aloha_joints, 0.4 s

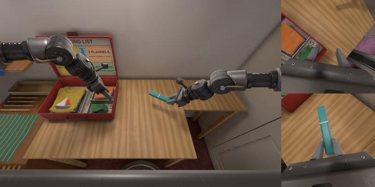R joints 90 46 -119 115 -27 -13 -92, 511 -178 132, 29 50 -82, 86 -50 0, 29. L joints 100 40 -108 112 -56 10 -76, 491 176 215, -1 -37 -93, -86 -47 20, 53. Torso joints 752. Base. Head 0 52. Camera 126 0 691, 62 0 -79, 0 -100 0
[1.745, 0.701, -1.878, 1.957, -0.977, 0.176, -1.328, 0.49, 1.573, 0.804, -2.081, 2.008, -0.476, -0.235, -1.602, 0.26, 0.752, 0.000, 0.000, 0.000, 0.002, 0.906]

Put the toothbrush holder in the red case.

[1.728, 0.600, -1.876, 1.971, -0.961, 0.121, -1.462, 0.49, 1.574, 0.681, -2.055, 1.983, -0.501, -0.143, -1.694, 0.18, 0.752, 0.000, 0.000, 0.000, 0.002, 0.906]
